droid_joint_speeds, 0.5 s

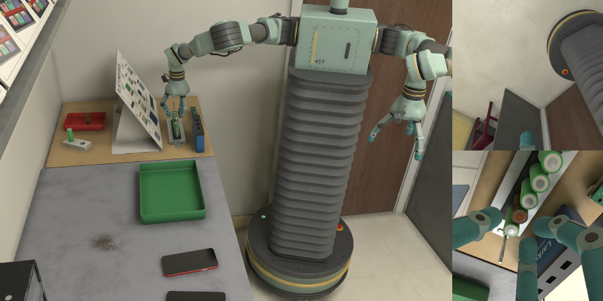R joints 104 19 112 115 69 72 -81, 240 -565 105, 0 0 -100, -35 94 0, 26, tips 0 -34 147, 12 7 147, -12 7 147. L joints 98 36 -86 92 -126 122 -76, 533 198 259, 0 0 -100, 0 -100 0, 142, tips 0 82 147, 71 -41 147, -71 -41 147. Torso joints 483. Base. Camera 1718 -140 929, -83 -13 -54, -17 98 3

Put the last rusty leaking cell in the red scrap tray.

[-0.17, 0.03, 0.14, -0.06, 0.19, -0.03, -0.03, 0.82, 0.000, 0.000, 0.000, 0.000, 0.000, 0.000, 0.000, 0.000, 0.000, 0.00, 0.00, 0.00, 0.00, 0.00, 0.00, 0.00, 0.00, 0.000, 0.000, 0.000, 0.000, 0.000, 0.000, 0.000, 0.000, 0.000, 0.000, 0.000, 0.000, 0.000]
